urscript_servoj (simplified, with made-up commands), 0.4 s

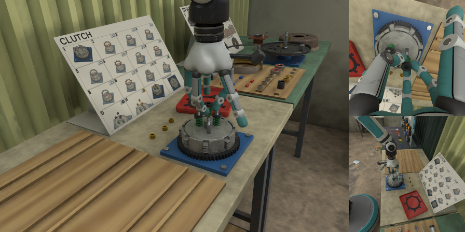R joints 0 32 111 0 37 -44, 557 4 126, 0 0 -100, 71 70 0, 13, tips 0 -14 147, 99 -32 141, 8 11 146, -9 13 147, -89 -29 145. Torso joints 733. Camera 331 532 398, 46 -76 -45, -87 -49 -6
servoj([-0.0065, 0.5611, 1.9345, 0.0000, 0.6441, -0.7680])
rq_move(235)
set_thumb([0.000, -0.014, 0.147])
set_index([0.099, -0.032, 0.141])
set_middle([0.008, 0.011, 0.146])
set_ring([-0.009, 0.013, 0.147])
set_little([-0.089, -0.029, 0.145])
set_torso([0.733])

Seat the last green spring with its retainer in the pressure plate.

servoj([-0.0073, 0.6059, 1.9316, 0.0002, 0.6017, -0.7666])
rq_move(255)
set_thumb([0.000, -0.006, 0.142])
set_middle([0.006, 0.007, 0.144])
set_ring([-0.006, 0.005, 0.143])
